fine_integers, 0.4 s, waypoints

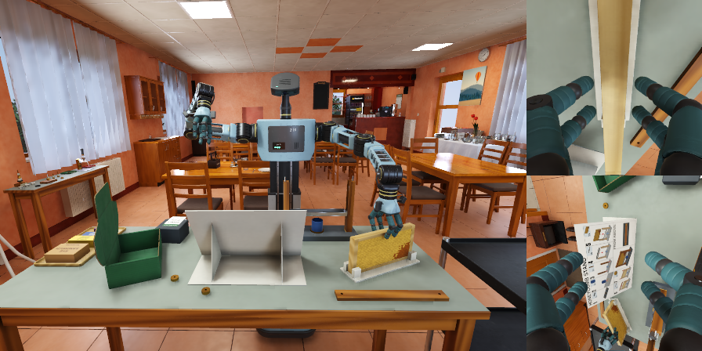R 422 -378 488, 44 0 -90, -90 1 -44, 63, tips 19 -40 131, 19 39 131, -19 39 131, -19 -39 131. L 619 337 149, 0 0 -100, 92 40 0, 42, tips 18 29 131, 19 -29 131, -19 -29 131, -19 29 131. Base. Camera 1513 -88 590, -97 -3 -24, -3 100 -2
42233,-37769,48762,-19562,19768,-4611,6277,1859,-3959,13113,1857,3938,13068,-1857,3907,13053,-1857,-3923,13077,61934,33673,14946,-17207,-26262,-59,4153,1848,2870,13094,1857,-2904,13084,-1857,-2887,13082,-1857,2872,13105,0,0,0

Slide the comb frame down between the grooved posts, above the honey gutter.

42243,-37772,48757,-19564,19770,-4616,6261,1859,-3940,13113,1857,4011,13064,-1857,4019,13051,-1857,-4041,13074,61900,33694,14859,-17210,-26266,-77,1601,1848,1618,13095,1857,-1532,13087,-1857,-1539,13086,-1857,1462,13109,9,20,0
